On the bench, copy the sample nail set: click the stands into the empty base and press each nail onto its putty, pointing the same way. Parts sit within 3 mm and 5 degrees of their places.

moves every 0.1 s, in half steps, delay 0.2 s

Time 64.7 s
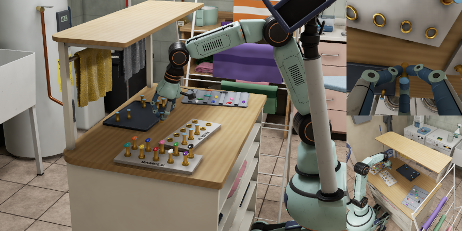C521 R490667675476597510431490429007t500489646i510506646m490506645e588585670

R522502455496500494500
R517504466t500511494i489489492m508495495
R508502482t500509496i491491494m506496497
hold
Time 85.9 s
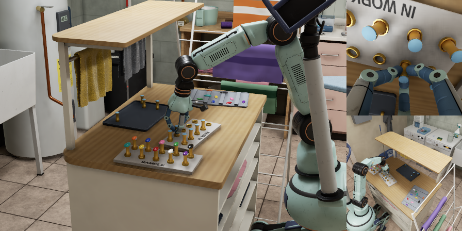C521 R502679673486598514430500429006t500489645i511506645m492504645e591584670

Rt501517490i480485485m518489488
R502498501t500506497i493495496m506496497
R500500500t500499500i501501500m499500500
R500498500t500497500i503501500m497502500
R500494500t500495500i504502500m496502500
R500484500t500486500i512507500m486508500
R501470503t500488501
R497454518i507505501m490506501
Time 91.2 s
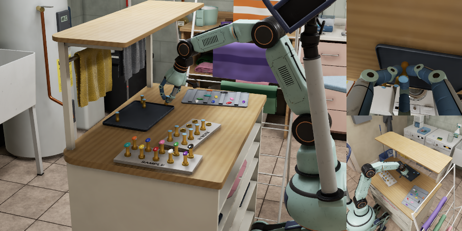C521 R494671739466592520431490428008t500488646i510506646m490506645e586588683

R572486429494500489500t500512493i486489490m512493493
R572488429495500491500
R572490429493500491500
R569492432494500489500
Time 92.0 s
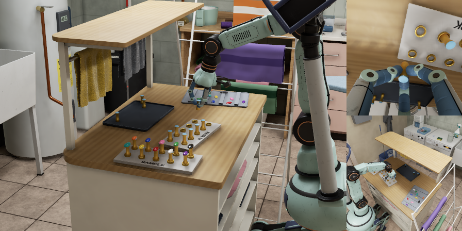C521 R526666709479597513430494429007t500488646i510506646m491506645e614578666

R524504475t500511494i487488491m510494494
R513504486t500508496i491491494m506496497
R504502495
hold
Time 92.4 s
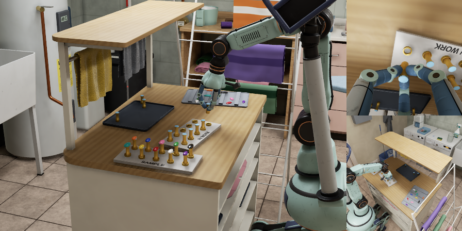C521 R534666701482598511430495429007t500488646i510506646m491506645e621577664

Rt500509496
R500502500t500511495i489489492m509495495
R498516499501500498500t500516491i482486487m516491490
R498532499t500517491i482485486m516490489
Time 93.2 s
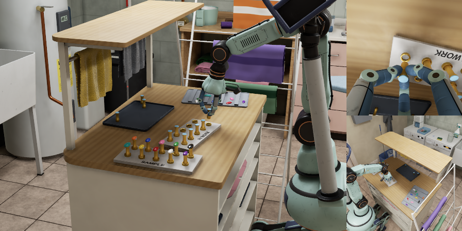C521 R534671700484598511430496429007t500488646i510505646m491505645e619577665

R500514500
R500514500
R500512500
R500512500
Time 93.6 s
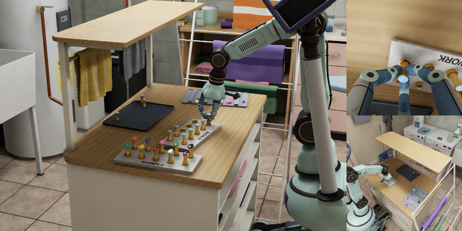C521 R534677700485598511430497429006t500488646i510505646m491505645e616578666

R500512500t501518489i480484484m516490489
R500512500t501520488i478483482m519488487
R500512500t501522486i476482479m521487484
Rt501523486i474481478m522486483
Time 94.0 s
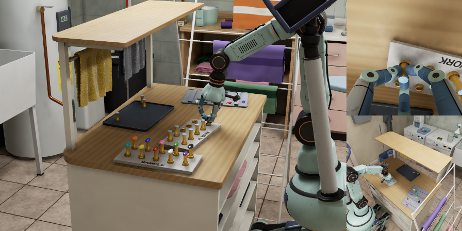C521 R534678700485598511430497429006t500488646i510505646m491505645e616578666

Rt501522486
Rt501522486
R500510500
R500502500
R500494500
R500492500
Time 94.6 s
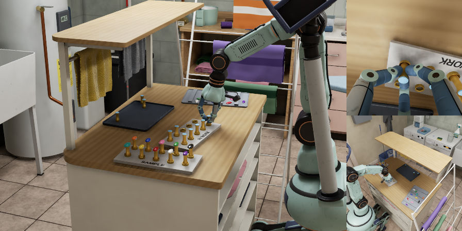C521 R534679700485598511430497429006t500489645i510505645m491505645e616578666

hold
Rt501523485
hold
Rt501518489i480485484m517489488
R500498500t500506497i493495496m506496497
Rt500499500i501500500m499500500
Rt500497500i503501500m497502500
R500494500t500496500i504502500m496502500
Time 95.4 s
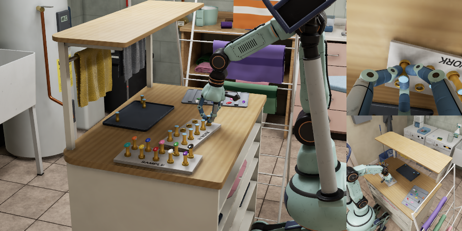C521 R534678700485598511430497429006t500488645i510505646m491505645e616578666

R500482500t500486500i512507500m487507500
R497472501i511508500m488507501
R473468506499500502500t500491500i508506500m491505501
R443472510500500504500
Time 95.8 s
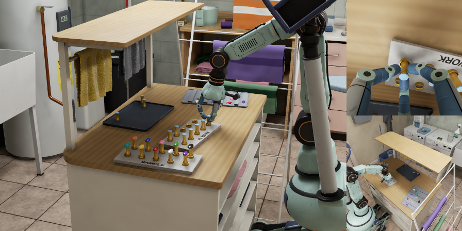C521 R534676700485598511430497429018t500482646i515508646m486508645e617578666

R420482513500500509500t500500501
R407490514502498512500
R404498515502498512500
R401502518500500511500
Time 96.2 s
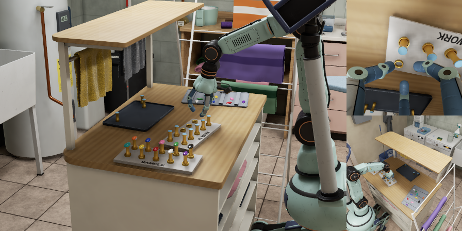C521 R523670702481598511430495429037t500473646i523513646m477513646e611578668

R403506519500500509500
R401508518502500510500
R401506516502500512500
R401504516500500511500
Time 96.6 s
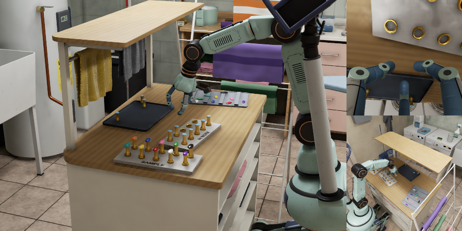C521 R501670706475596511431490428037t500473647i523513646m477513646e595583674

R403502517500500509500
R401502518502498510500
R403504517502498512500
R403502517502500512500
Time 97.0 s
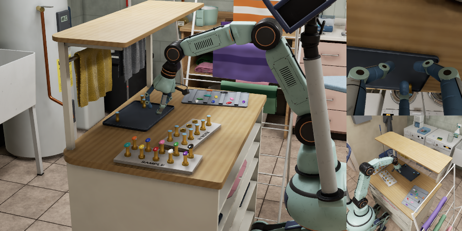C521 R482671709469594512431486428037t500473647i523513646m477513646e579591678

R409500515502500512500
R418498513500500511500
R427498512500500511500
R441502511502500512500
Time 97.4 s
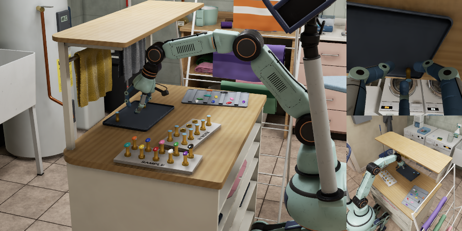C521 R458671713462592512433482428037t500473647i523513646m477513646e565602682

R455504509
R469504506
R483502504
hold
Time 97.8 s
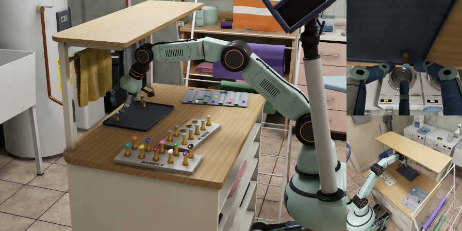C521 R445671715457589512434478428037t500473647i523513646m477513646e555612684

hold
hold
R496516498t500506499i497498500m504498500
R495532496
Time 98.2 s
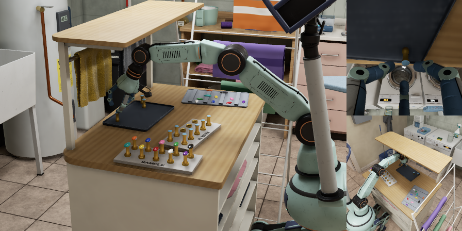C521 R442671715456589513434478428037t500473647i523513646m477513646e554615685

R497538497i497498500m504498500
R500534500t500504500i496498500m504498500
R500524500t500504500m504498500
R500514500i496498500m504498500
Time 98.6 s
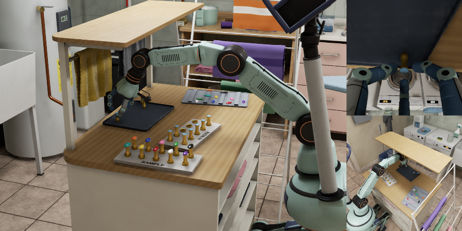C521 R442677715456589513434478428029t500478646i521512646m481511646e553616684

Rt500504500i496498500m504497500
R500502500t500504500m504497500
Rt500504500i496498500m504497500
Rt500504500i496498500m504498500
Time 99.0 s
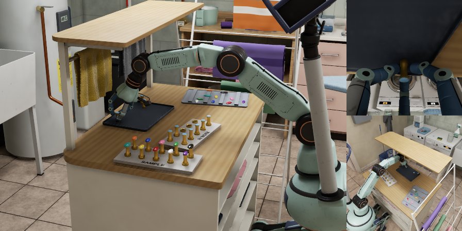C521 R442680715456589513434478428020t500483646i517510646m485509647e553616685

Rt500504500i496498500m504498500
Rt500504500i496498500m504498500
Rt500502499i497498498m503498498
R503498499t500506496i491494494m509495494
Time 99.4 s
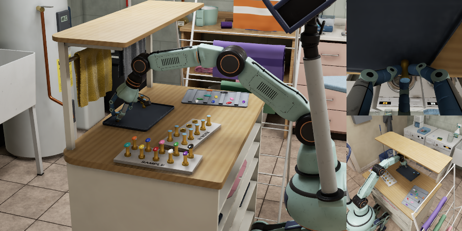C521 R442680715456589513434478428012t500487646i514508646m488507647e553616685

R509490495t500510494i486491491m514492490
R519478491t500511494i485490491m514492491
R533472484500500496500
R549474478497500492500t500509496i488492493m509495495
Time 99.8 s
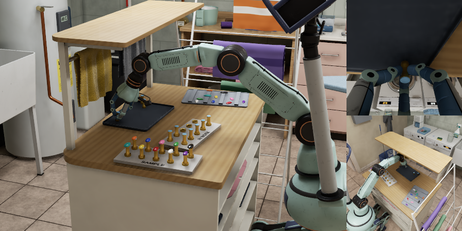C521 R442680714456589513434478428008t500488646i512507646m491505645e553615684

R565478469496500489500t500507497i490494495m507497497
R579482464497500488500t500508496i489493494
R587486459497500488500m508496496
R591488456496500489500t500509495i488491492m510495494
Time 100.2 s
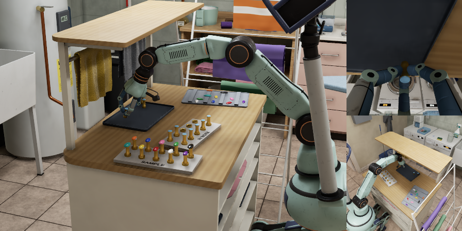C521 R451675710459591511434479428007t500489646i512507646m492504645e561605681

R595486456496500489500t500510494i486490491m511494493
R594486458498500488500t500511494m512494493
R590484458497500488500
R591482456497498488500
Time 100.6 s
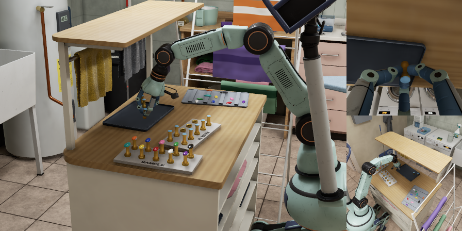C521 R473671700467594509432483429007t500489645i512507646m492504645e576592677

R587482459496500489500
R582484461496500489500
R568488468497500488500
R557492474497500488500
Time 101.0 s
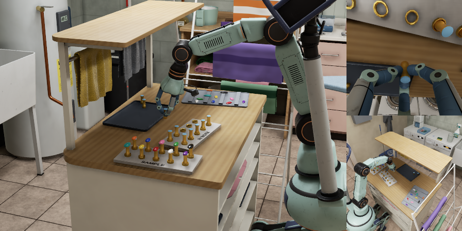C521 R493668691474596507431487429007t500489645i512507646m492504645e592584673

R542498479i486489490m511494494
R531502485
R518502493
hold
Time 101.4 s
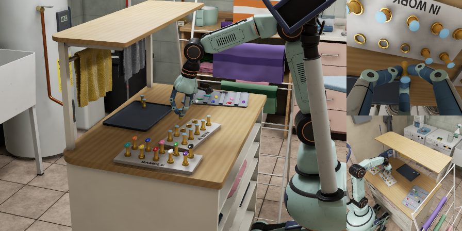C521 R507666685480598506430490429007t500489645i512507646m492504645e601581671

hold
hold
R497518501t501514493i483487488m514493492
R497536503t501520487i474483479m522488483
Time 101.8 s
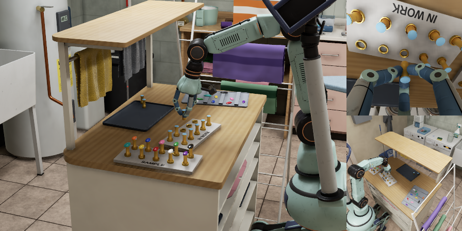C521 R509666684481598505430490429006t500489645i512507646m492504645e603580671

R496540505497500501500t501521486i473483478m523487482
R497536503t501521486i473482478
R499528502499500502500t501521487m522488483
R498518499t501518489i476483481m519490486
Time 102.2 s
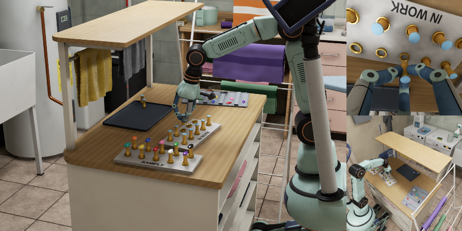C521 R508673685480598505430489429005t500490645i512507645m493504644e601581671

R500514500t501514492i481486486m514493491
R500514500t501514492
R500512500t501514492
R500512500t501515492
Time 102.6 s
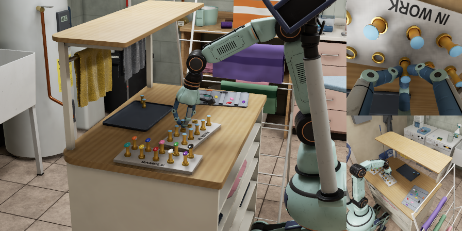C521 R508677685480598504431489429005t500490645i512507645m493504645e599581671

R500514500t501517490i478484483m517491489
R500514500t501519488i476483480m520489486
Rt501521487i473481478m522488484
Rt501521487
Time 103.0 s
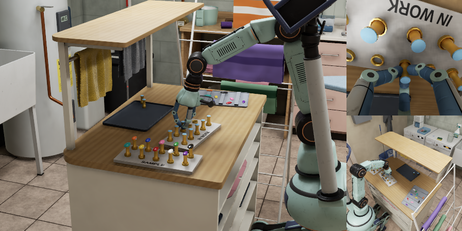C521 R508679685479598504431488429005t500490645i512507645m493504645e599582671

R500512500t501520487i474481479
Rt501520487
hold
R500502500
R500494500
R500494500t501521487i474481478m521488484
R500494500t501521487i473481477
Rt501521487m521489485
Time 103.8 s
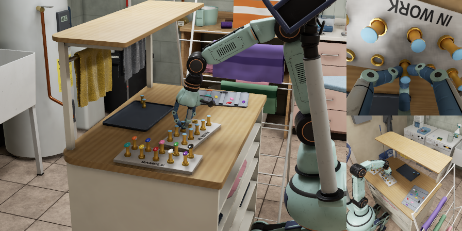C521 R508679685480598504431489429005t500490645i512507645m493504645e599582671

Rt501521487
Rt501516490i479485484m516491489
R500498500t500506497i492494496m506497497
R500500500t500499500i501500500m499500500
R500498500t500497500i502502500m497502500
R500494500t500495500i504502500m496502500
R500484500t500486500i511507500m485509500
R499472502t500487501i511507500m487508501
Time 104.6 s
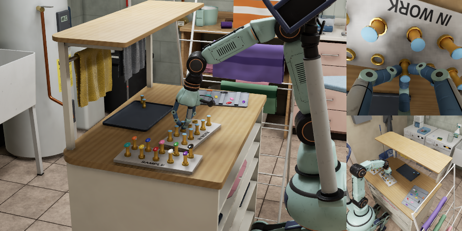C521 R508678685480598504431489429010t500487646i514508646m491505645e599581671

R491460516503500503500i507504501
R481458533508500508500m495503501
R468466558510502511500
R457478579512502512500
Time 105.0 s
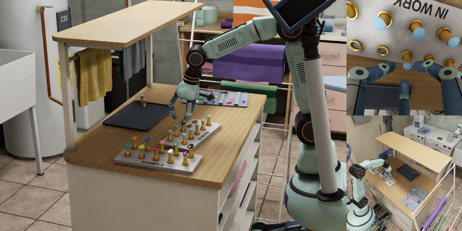C521 R506671687478597506431488429037t500473646i524514646m478513646e601581671

R450494590510500511500
R448504591508500508500
R450510590506500507500
R450514591508500508500
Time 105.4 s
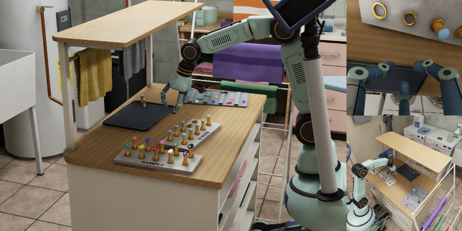C521 R497667705470595513431488428038t500473646i524514647m477513646e596582673

R450510590506502507500
R449506589507502505500
R448504591507500505500
R450502591506500507500
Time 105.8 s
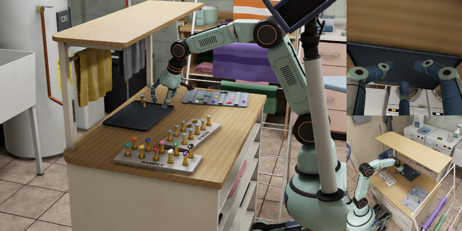C521 R485669724467593516431488428038t500473646i524514647m477513646e584588680

R452504586506502507500
R455504579506502507500
R462502567506500507500
R470500555
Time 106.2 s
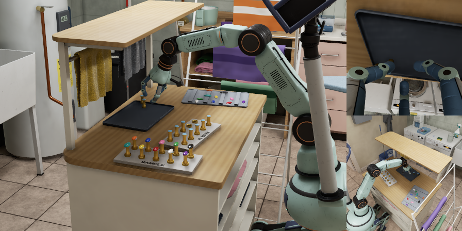C521 R475670742464591519432488428038t500473646i524514647m477513646e573598689

R476502540503500503500
R481506529
R491504516
hold
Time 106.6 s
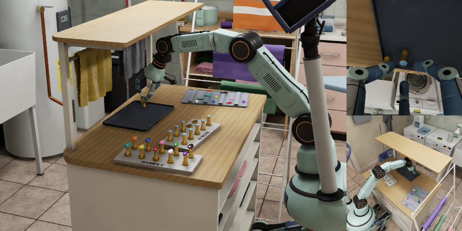C521 R468670755461589522432488428038t500473646i524514647m477513646e566606696

hold
hold
R499516497t500504500i495497500m503498500
R497532497
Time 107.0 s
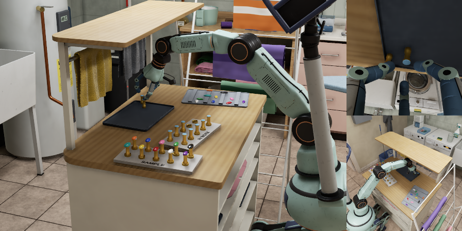C521 R467671756461589522432488428038t500473646i524514647m477513646e565608697

R496538498t500504500m504498500
R498536499t500504500i495497499m504498500
R500526500t500504500i495497499
R500514500t500504500i495498500m504498500
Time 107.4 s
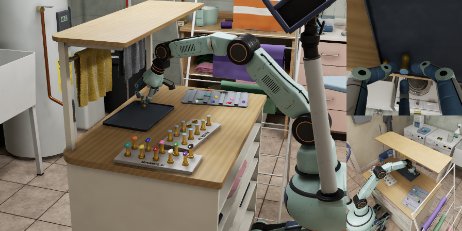C521 R466677756460589522432488428029t500477646i519511647m480512646e564608697

R500506500t500504500i496498500m504498500
Rt500504500i496498500m504498500
Rt500504500i496498500m504498500
Rt500504500i496498500m504498500
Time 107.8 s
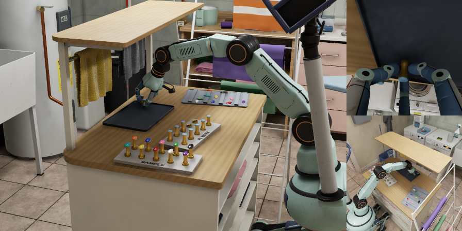C521 R466680756460589522432488428020t500481646i515509646m484510646e564609697

Rt500504500i496498500m504498500
Rt500502500i499499500m504497500
Rt500501500m501499500
R503498499t500505497i493495496m506496496
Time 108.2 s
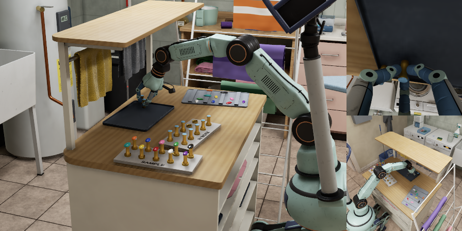C521 R466680756460589522432488428012t500486647i511507647m488508647e564609697

R508488492t500510495i487492492m512493493
R514478482t500513493i483490489m515491490
R525472467499500497500m513492492
R535472454497500492500t500510495i488491492m510494494
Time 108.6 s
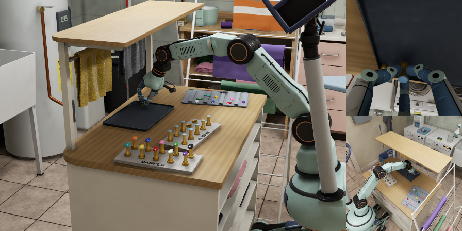C521 R467679754460589522432488428008t500487646i509506646m490506645e565608697

R546474439494500489500t500508496i491492494m507496496
R555478428493500491500t500509496i490492494m508495496
R562480422493500491500t500510495i488491492m509494494
R565480419493500491500t500512494i487490491m511493493
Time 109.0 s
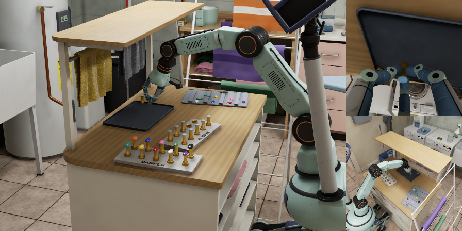C521 R476673743465592520431490428007t500487646i509506646m491506645e571600691

R567482416494500489500i486489490m512493492
R567482416496500489500m511493493
R564484417495500491500
R564486417493500491500
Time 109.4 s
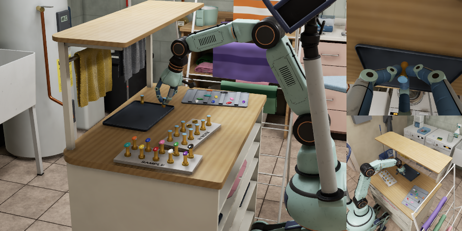C521 R489669728470594517431491428007t500487646i509506646m491506645e583589681

R563490420494500489500
R558492427494500489500
R549494436493500491500
R540498448493500491500
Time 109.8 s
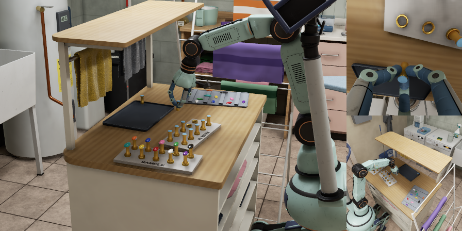C521 R505666708478597513430494429007t500487646i509506646m491505645e597582673

R531502459
R521504472t500513493i487488490
R513502486t500509495i492491494m506496497
hold
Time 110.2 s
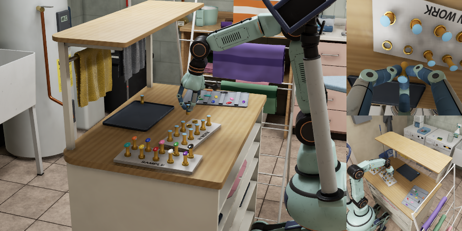C521 R514666697482598511430495429007t500487646i509506646m491505645e605580670

R498500499498500499500
hold
hold
R500518500503498499500t500512494i489489492m509494495
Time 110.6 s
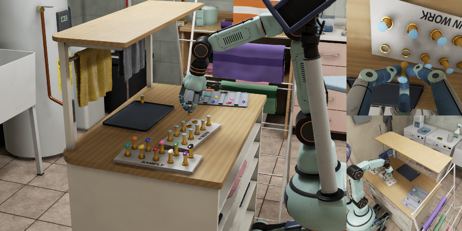C521 R515666696482598510430494429007t500487646i509505646m491506645e606579670

R498536499504498500500t500517491i482485486m516490490
R498540499504500502500t501519489i480485484m517489488
R501536498504500502500i480484484m517489488
R501528498
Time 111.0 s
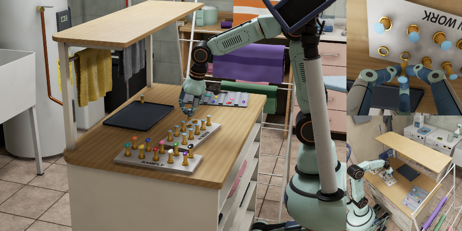C521 R514671696483598511430496428007t500487646i509505646m491505645e605580670

R498520499t501519489
R497514501t501517490i482486486m514491490
R500512500
R502512501
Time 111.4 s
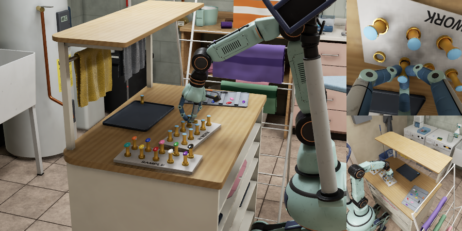C521 R514677696482598513430496428006t500487646i509505646m491505645e603580671

R500514500t501518490i481484485m515490490
R500512500t501519489i480483484m517488488
R500514500t501521487i478482481m520487486
Rt501523485i475481478m522486483
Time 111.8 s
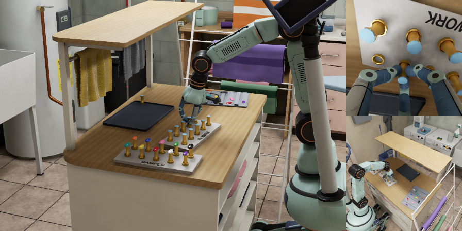C521 R514678696482597513430496428006t500487645i509505645m491505645e602580671

Rt501523486
R499512502i476481479
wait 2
R499504502
R500494500
R500494500
Rt501524485i476480478m521485484
hold
